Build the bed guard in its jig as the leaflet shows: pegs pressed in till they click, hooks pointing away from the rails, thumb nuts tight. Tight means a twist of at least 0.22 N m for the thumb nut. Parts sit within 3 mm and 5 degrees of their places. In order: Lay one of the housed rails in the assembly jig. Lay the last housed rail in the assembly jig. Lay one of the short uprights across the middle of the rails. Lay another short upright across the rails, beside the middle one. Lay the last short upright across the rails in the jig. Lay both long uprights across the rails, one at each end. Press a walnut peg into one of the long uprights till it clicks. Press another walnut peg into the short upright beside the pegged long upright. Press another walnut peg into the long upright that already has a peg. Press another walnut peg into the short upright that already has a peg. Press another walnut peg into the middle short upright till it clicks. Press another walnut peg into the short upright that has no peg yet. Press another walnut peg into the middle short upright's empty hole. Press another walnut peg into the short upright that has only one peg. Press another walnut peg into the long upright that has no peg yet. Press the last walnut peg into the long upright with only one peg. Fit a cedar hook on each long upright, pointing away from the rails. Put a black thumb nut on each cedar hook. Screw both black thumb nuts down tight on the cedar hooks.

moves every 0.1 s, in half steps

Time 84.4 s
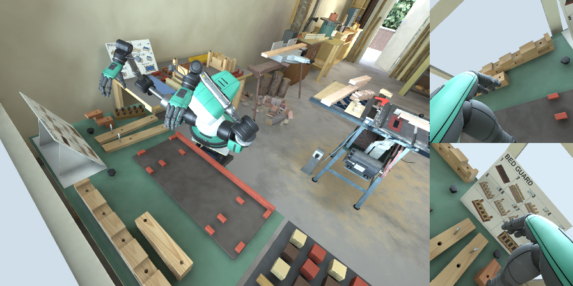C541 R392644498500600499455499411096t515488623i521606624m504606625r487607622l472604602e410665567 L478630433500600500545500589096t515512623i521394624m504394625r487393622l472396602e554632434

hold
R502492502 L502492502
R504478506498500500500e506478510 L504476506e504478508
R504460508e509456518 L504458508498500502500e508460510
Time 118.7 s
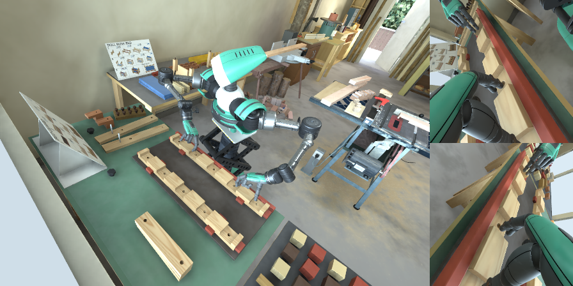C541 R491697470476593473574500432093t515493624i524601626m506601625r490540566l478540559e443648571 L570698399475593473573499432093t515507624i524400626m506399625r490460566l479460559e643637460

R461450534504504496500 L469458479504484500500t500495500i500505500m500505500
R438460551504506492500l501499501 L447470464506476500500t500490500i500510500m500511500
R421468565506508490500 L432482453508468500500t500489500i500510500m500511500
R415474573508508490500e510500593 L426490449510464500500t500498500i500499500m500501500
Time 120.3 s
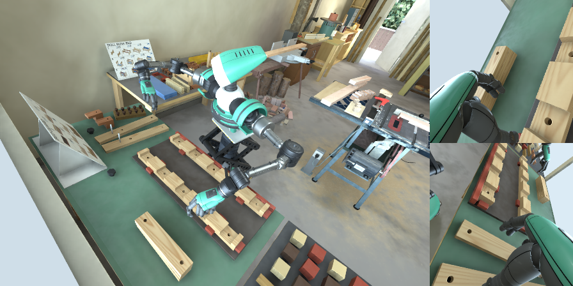C541 R427673526496600494556498417093t515493624i524601626m506601625r490540566l479539560e453647615 L514687359498599485597506524067t515494625i524412625m506412625r490459566l478461559e607650418

R429482561508508492500 L422492443506462502500
R448486544506504494500 L422492441506462500500
R469492525504502498500 L422492441506460500500
L422492443508460500500
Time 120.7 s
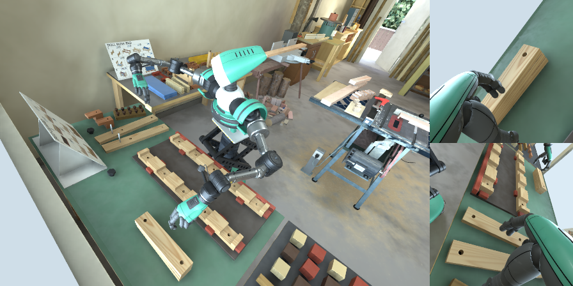C541 R416670536500600498553498415093t515493624i524601626m506601625r490540566l479539560e453647614 L499685347500600491587505549067t515494625i524412625m506412625r490459566l478461559e584661412

L426492445506462500500
R500500502 L428492447506464498500
L440492455504470498500
L457492468502478500500
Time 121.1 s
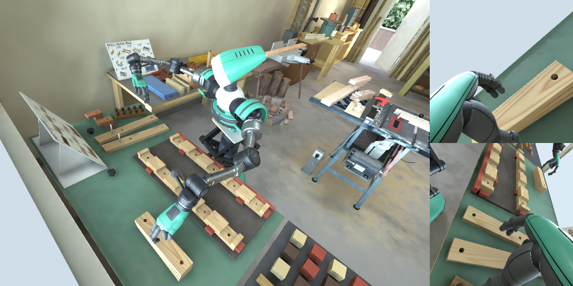C541 R416670536500600498553499415093t515493624i524601626m506601625r490540566l479539560e453647614 L486684337501600498574501568067t515494625i524412625m506412625r490459566l478461559e558657413

L479494481498486500500
hold
hold
L502500498
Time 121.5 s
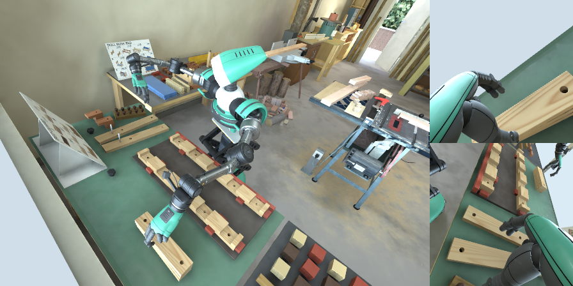C541 R416670537500600498553499415093t515493624i524601626m506601625r490540566l479539560e453647614 L482684334501600498568501573067t515494625i524412625m506412625r490459566l478461559e552655414

hold
hold
L502512500
L506528498
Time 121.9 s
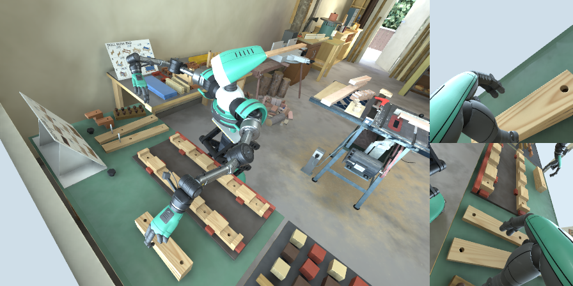C541 R416670537500600498553499415093t515493624i524601626m506601625r490540566l479539560e453647614 L482684334501600498568501573067t515494625i524412625m506412625r490459566l478461559e552655414

L508544498
L506550498500498500500
L504546498
L502536498t500499500i500503500m500503500
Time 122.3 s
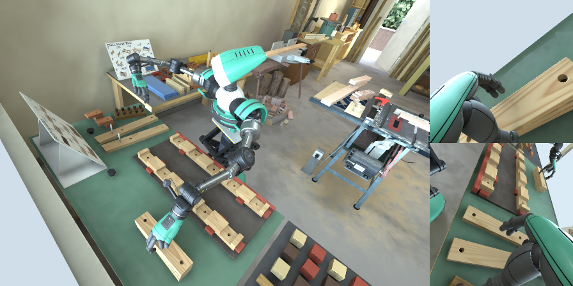C541 R416670536500600498553499415093t515493624i524601626m506601625r490540566l479539560e453647614 L483694334501600498567501574067t515494625i524412625m506412625r490459566l478461559e555660414

L502526500t500493500i500509500m500508500
L500518502t500490500i500511500m500511500
L500510500t500490500i500505500m500505500
Lt500502500
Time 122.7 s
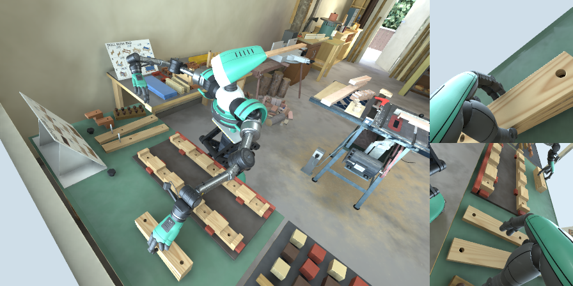C541 R416670537500600498553499415093t515493624i524601626m506601625r490540566l479539560e453647614 L483698334501600498567501574054t515489625i524420625m506420626r490459566l478461559e555662414

Lt501486498i499507499m500506498r500500499l501499499
Lt502471494i499515498m500514496r500500497l501499498
Lt503458488i498521496m499519494l501499497
Lt503460489r500500497
Lt503460488i498523495m499521494r500500497l500500498
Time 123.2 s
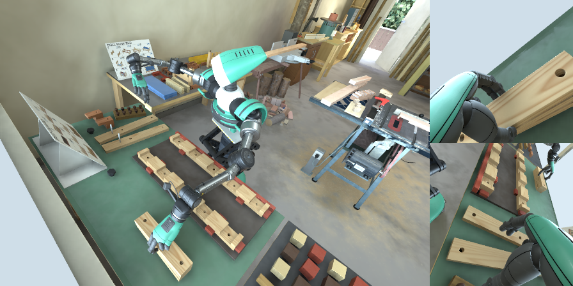C541 R416670537500600498553499415093t515493624i524601626m506601625r490540566l479539560e453647614 L483698334501600498567501574051t515487624i523421625m506421625r490459563l479460557e555662414

Lt503463490i499521496m500520495l500500498
Lt503468492i499519497m500517496r500500497l500500498
L500502502t502473495i499516498m500515497l500499498
Lt501478496i499513498m500512497r500500497l500499498
